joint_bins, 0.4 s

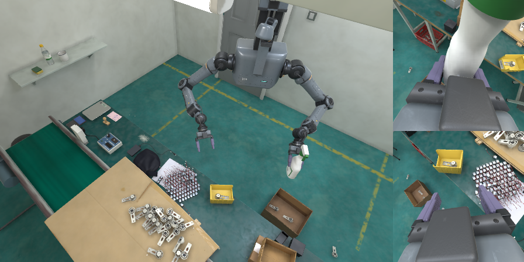R joints 2 50 -16 114 -42 -33 63, 512 -262 256, 64 30 -70, 43 -90 1, 92. L joints 8 53 -24 115 -20 -48 70, 567 314 300, 80 -1 -59, -2 -100 -1, 60. Torso joints 554. Base. Camera 1386 -164 1502, -63 -12 -77, -19 98 0

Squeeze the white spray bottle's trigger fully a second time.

128 127 128 128 128 127 128 249 128 129 129 128 127 129 129 135 128 131 86 107
